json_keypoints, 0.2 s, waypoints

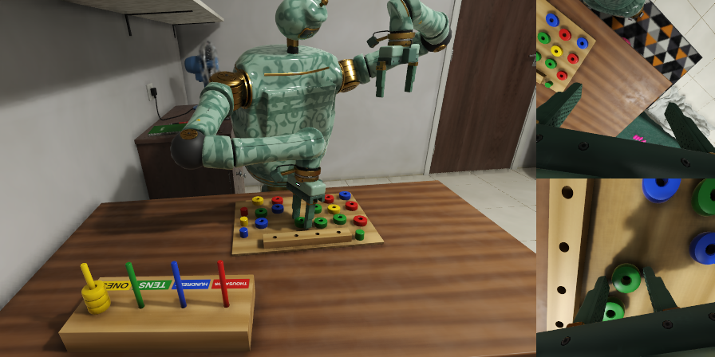R 416 -187 27, 1 -13 -99, -100 0 -1, 46. L 381 167 326, 0 0 -100, 0 100 0, 110. Camera 996 -588 477, -81 42 -42, 48 87 -5
{"right": {"points": [415.2, -171.9, 146.1, 449.2, -187.2, 27.3, 382.8, -187.1, 26.9]}, "left": {"points": [380.9, 167.0, 446.1, 381.1, 232.4, 326.3, 381.7, 102.4, 325.8]}}

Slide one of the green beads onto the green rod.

{"right": {"points": [415.1, -172.7, 144.8, 425.7, -187.6, 25.8, 405.7, -187.6, 25.7]}, "left": {"points": [380.9, 166.7, 446.0, 381.1, 232.1, 326.3, 381.9, 102.1, 325.8]}}
